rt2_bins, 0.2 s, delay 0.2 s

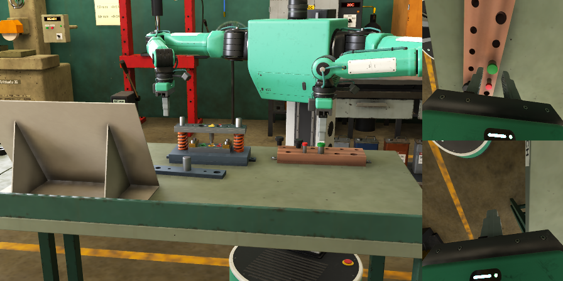R 355 -399 91, 0 1 -100, 92 39 0, 0. L 377 232 91, 1 0 -100, 92 39 0, 38. Base. Camera 1749 728 474, -80 -53 -27, -55 84 -2

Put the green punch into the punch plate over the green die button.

0 128 128 128 128 128 128 255 128 128 120 128 128 128 168 128 128 128
